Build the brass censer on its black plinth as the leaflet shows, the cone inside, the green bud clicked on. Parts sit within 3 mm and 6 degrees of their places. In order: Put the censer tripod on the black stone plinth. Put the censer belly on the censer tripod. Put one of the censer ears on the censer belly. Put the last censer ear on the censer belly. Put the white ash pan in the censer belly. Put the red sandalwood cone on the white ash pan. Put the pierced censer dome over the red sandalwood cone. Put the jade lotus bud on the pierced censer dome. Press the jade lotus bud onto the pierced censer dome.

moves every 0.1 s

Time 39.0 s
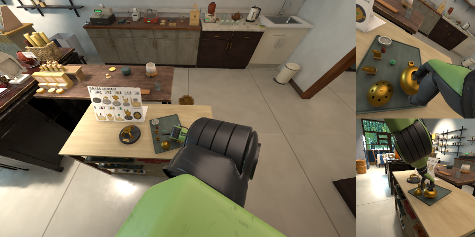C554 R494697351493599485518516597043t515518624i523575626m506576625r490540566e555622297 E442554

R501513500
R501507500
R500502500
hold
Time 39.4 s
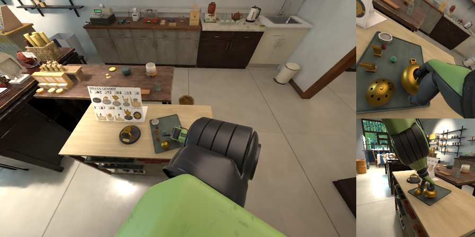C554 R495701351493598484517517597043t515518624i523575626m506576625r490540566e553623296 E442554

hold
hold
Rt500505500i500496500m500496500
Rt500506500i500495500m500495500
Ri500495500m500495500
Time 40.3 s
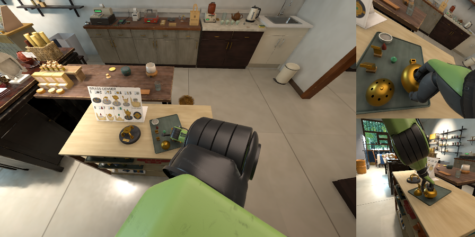C554 R495701351493598484518517597023t515527625i523565626m506566625r490540566e553623296 E442554

Rt500505500i500494500m500495500
Rt500505500i500499500m500495500
Rt500505500m500495500
Rt500500499m500495500
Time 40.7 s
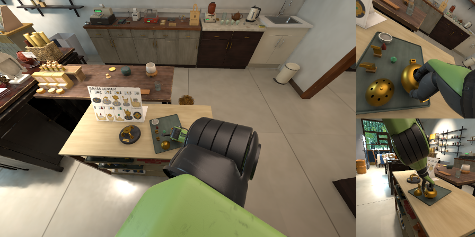C554 R495701351493598484518517597015t515532625i524564626m506559626r490540566e553623296 E442554

Rt500499500m500495500
Rt500505499i500496499m500498499
Rt501514497i499492498m500495497r500500498
Rt502522493i499489497m499492495r500500497
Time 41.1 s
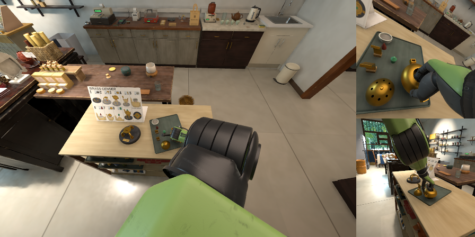C554 R495701351493598484518517597012t515533625i524563625m506557625r490540566e553623296 E442554

Rt503524491i498489496m499490495r500500497
Rt502523491i499488496r500500497
Rr500500497
Rt503521492r500500497
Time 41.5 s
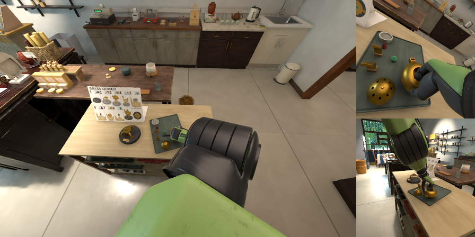C554 R494701350493598484518517597008t514536624i524561625m506556624r490540561e553624296 E442554

Rr500500497
hold
Rr500501497
hold
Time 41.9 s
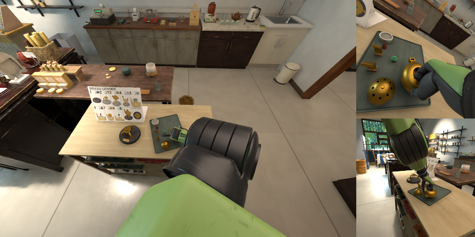C554 R494701350493598484518517597008t514535624i524561625m506555624r490541557e553624296 E442554

R501497503
R501497504m500492497r500501499
R501496504
hold
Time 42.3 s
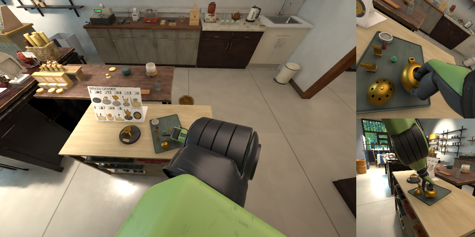C554 R494701351493598484518517597008t514536624i524561625m507556625r490542556e553624296 E442554

hold
hold
R501486501502501500500
R498474501503502500500
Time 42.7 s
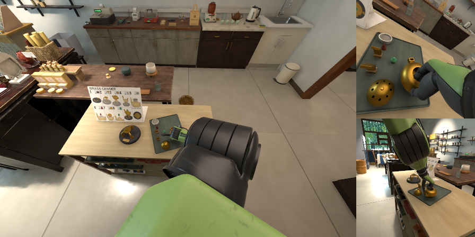C554 R494700351493598484518517597008t514536624i524561625m507556625r490542556e553623296 E442554

R487464503503501499500
R475460504502498499500t505521492r500501500
R462464506501493500500
R454470508500490500500
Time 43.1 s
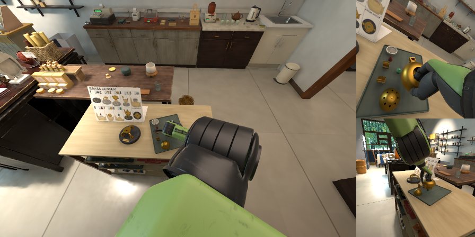C554 R483685352494599486514514598008t516536624i524561625m507556625r490543556e550624299 E442554

R451474508500489500500
R450474509500488500500
R452474508500488500500
R452473507500488501500
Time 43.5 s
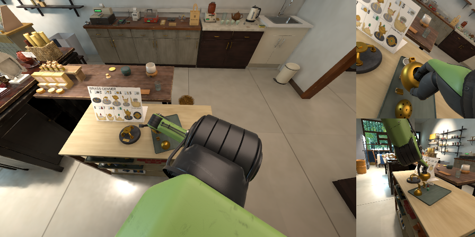C554 R462676355497599484497516599008t516536624i524561625m507556625r490543556e532628302 E442554

R452471507500488501500
R453471507500488501500
R453471507501488501500
R453471506501487501500
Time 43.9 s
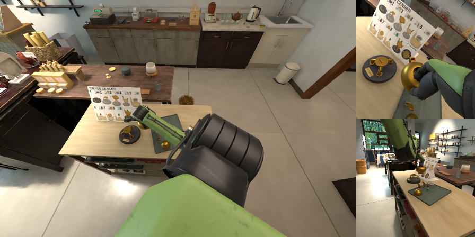C554 R442665358499598482480517596008t516536624i524561625m507556625r490543556e514628305 E442554

R453469505500487501500
R453468505500487501500
R454468504501488501500
R455468504501488501500
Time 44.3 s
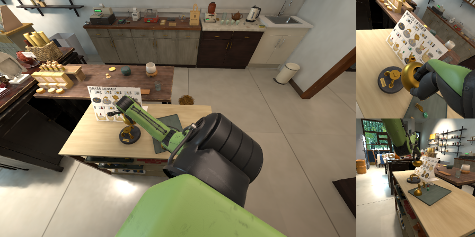C554 R423654360501598480463519591007t516536624i524561625m507556625r490543556e494623308 E442554

R458470503501488501500
R462472502501489501500
R471477501501492501500
R480482500501494501500
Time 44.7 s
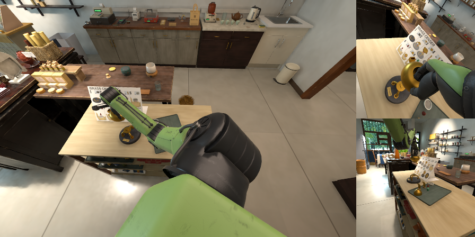C554 R409644361504598480450519585006t516537624i524561625m507556625r490543556e480615311 E442554

R490489500
Rt502518492i497488496
hold
hold
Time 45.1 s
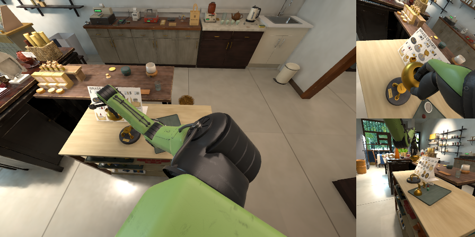C554 R407643361504598480449519584006t516538623i523562625m507556625r490543556e477613312 E442554

hold
hold
R502498499
R502498498
hold
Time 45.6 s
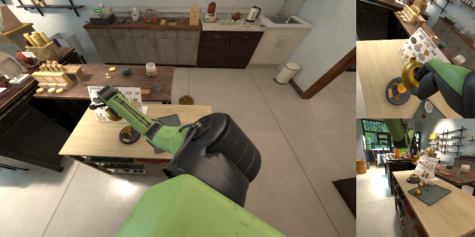C554 R407643361504598480449519584005t516539623i523562625m507556625r490543556e477614311 E442554

Rt501517494m499490495
hold
hold
R501498500
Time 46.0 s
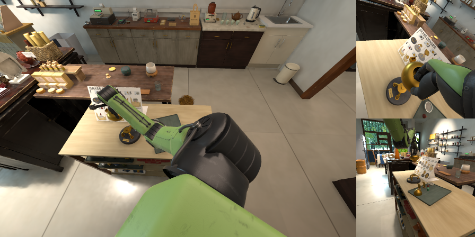C554 R407643360504598480449519584005t515538623i523561625m507556625r490543556e477614311 E442554

R501502500e501505500
R501508499e501512500
R501516499e501519500
R501521500e501522500
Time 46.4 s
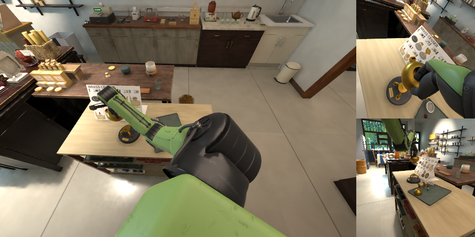C554 R407644360504598480449519584005t515538623i523561625m507556625r490543556e477613311 E442554

R501524500e502523500
R501521500e501522500
R501518500e501521501
R501516500502500501500e500521501
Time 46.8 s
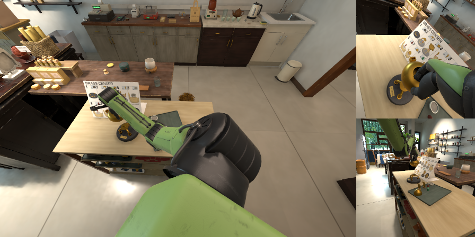C554 R407645360504598480449519584005t515538623i523561625m507556625r490543556e478613311 E442554

R501517500e501521501
R501518500e501521501
R501518500e500521501
R501518500e500521501
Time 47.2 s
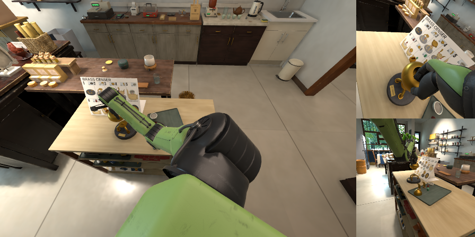C554 R407645360504598480448519584005t515538623i523561625m507556625r490543556e478613311 E442554

R501517500e500521501
R501516500e500520501
R501515500e500520501
R501511500e499519502
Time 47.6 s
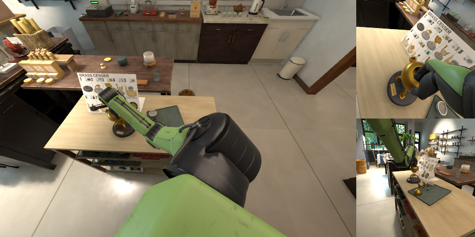C554 R407645360504598480448519584005t515538623i523561625m507556625r490543556e478613311 E442554

R501505500e499513502
hold
hold
hold
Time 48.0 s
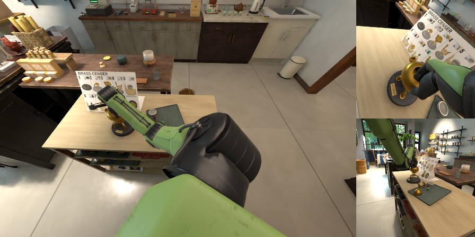C554 R407643360504598480448519584005t515538623i523561625m507556625r490543556e477614311 E442554

hold
hold
R501494500e500496501
R501487500e500490501
R501479500e500482501
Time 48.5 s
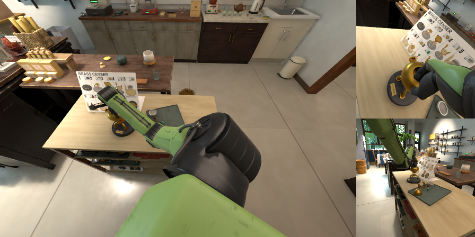C554 R407643360504598480448519584005t515538623i523561625m507556625r490543556e477614311 E442554

R501473500e500477501
R501468500e499475502
R501469500e499476502
R501474500t501517493i499489496e500478501
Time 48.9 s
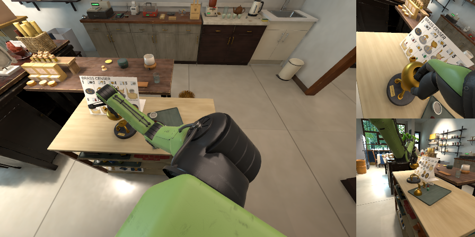C554 R407642360504598480448519584005t515538623i523561625m507556625r490543556e477612312 E442554

R502476500e500478501
R502476500e501478500
R501474500e500477501
R501475500e500477501
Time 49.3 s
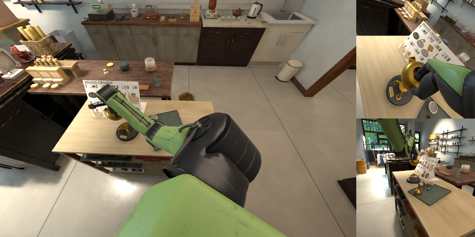C554 R407642360504598481449519584005t515538623i523561625m507556625r490543556e477614312 E442554

R501478499e501478500
R501485499e501483499
hold
hold
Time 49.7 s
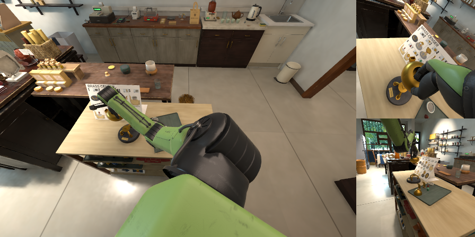C554 R407643360504598480448519584005t515538623i523561625m507556625r490543556e477614311 E442554

hold
hold
hold
R500501500
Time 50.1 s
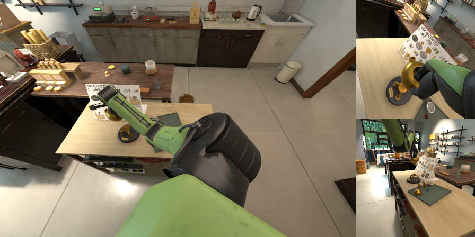C554 R407644360504598480448519584005t515538623i523561625m507556625r490543556e477614311 E442554

R499507501500500500500
R499515501499500499500
R498518502499500499500
R499520502500499499500
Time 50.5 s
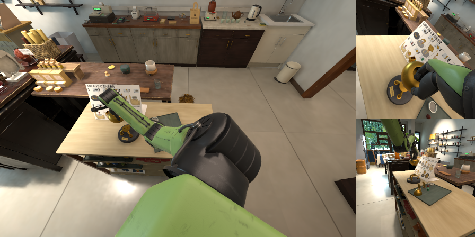C554 R406650361506597478449521583005t515538623i523561625m507556625r490543556e477614311 E442554

R499520501500499499500
R500521500499500499500
R500521499499500499500
R501521499499500499500
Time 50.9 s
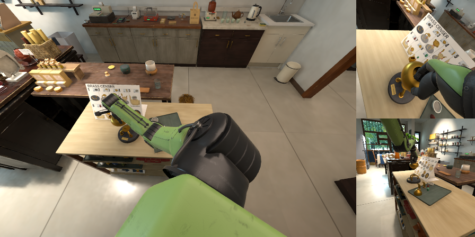C554 R406658361508597476449525582005t515538623i523561625m507556625r490543556e476613311 E442554

R502520499499499499500
R502519499500499499500
R502516498500500499500
R502512498500500499500m498490494
